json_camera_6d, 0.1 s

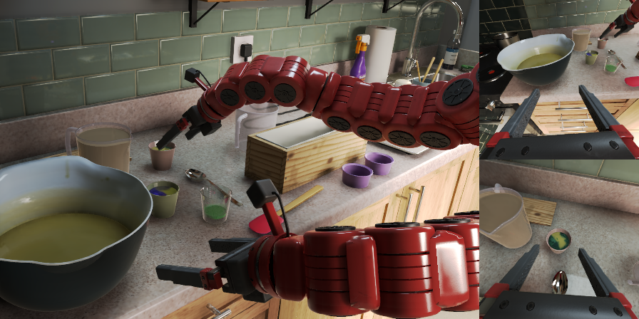R -146 -47 1111, -60 42 68, 63 -28 72, 80. L -62 131 636, -67 10 73, 69 -25 68, 80. Camera 510, 7 -91 -41
{"right": {"position": [-0.146, -0.047, 1.111], "rotation": [-0.494, -0.863, 0.102, 0.632, -0.276, 0.724], "gripper": 0.080}, "left": {"position": [-0.062, 0.131, 0.636], "rotation": [-0.255, -0.962, -0.099, 0.693, -0.253, 0.675], "gripper": 0.080}}

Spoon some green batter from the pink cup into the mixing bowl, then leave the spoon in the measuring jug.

{"right": {"position": [-0.160, -0.031, 1.129], "rotation": [-0.494, -0.864, 0.102, 0.632, -0.276, 0.724], "gripper": 0.080}, "left": {"position": [-0.062, 0.131, 0.636], "rotation": [-0.255, -0.962, -0.099, 0.693, -0.253, 0.675], "gripper": 0.080}}
